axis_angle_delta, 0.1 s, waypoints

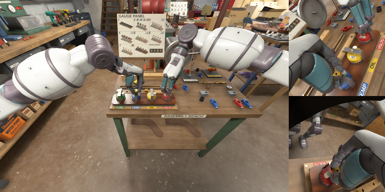R 690 -128 100, 0 5 -100, -77 64 3, 9, tips 22 43 153, 34 71 154, 8 74 154. L 686 47 99, -1 -3 -100, -77 64 -1, 9, tips 21 -43 153, 34 -71 154, 8 -74 154. Base. Head 0 43. Camera 262 0 449, 73 0 -68, 0 -100 0

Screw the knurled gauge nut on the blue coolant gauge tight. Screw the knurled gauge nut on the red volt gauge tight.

right position: -0.1 0.1 0.0; rotation: -0.01 0.01 -1.00 4.5; gripper: 0.0; thumb: 0.3 2.6 -1.0; index: -0.2 -1.2 -0.5; middle: 0.0 -1.2 -0.6
left rotation: 0.00 0.10 -1.00 4.7; gripper: 0.0; thumb: 0.3 -2.5 -0.9; index: -0.2 1.0 -0.4; middle: 0.0 1.1 -0.4
base: 0.0 0.0 0.0
head: 0.6 0.3
